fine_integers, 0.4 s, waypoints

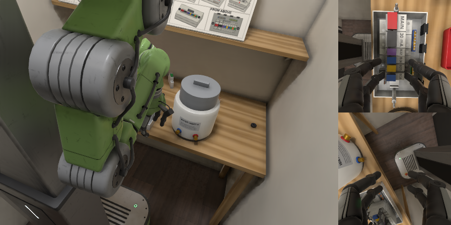R 194 -188 917, 0 0 -100, -92 38 0, 58, tips 19 -37 146, 18 37 146, -18 37 147, -18 -37 146. L 349 -32 869, 0 22 -98, 100 0 0, 58, tips 18 37 146, 18 -36 147, -18 -27 149, -18 29 149. Base. Camera -254 -379 1442, 70 20 -68, 35 -93 8
19438,-18844,91742,17448,-26121,-2,5784,1851,-3702,14640,1842,3683,14618,-1842,3689,14654,-1842,-3658,14628,34856,-3247,86850,-21084,-21054,-2304,5762,1835,3713,14646,1842,-3649,14671,-1842,-2742,14902,-1842,2875,14923,0,0,0

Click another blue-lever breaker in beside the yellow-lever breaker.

19515,-18884,91757,17452,-26122,32,5825,1851,-3724,14642,1842,3716,14621,-1842,3723,14657,-1842,-3712,14616,34861,-3279,85761,-21147,-21054,-2246,5767,1835,3717,14645,1842,-3648,14668,-1842,-1333,14586,-1842,1454,14625,2,42,3
